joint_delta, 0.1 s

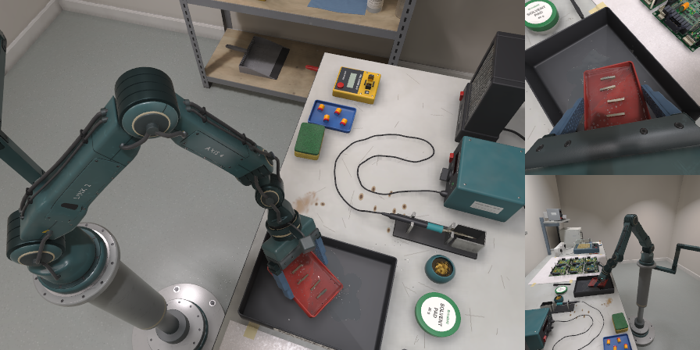R joints 9 44 113 35 10 -131, 422 -226 56, 6 -58 -81, -93 -32 16, 99. Camera 286 -428 892, 17 48 -86, 90 -43 -7

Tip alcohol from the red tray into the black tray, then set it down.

R500500500500500500496
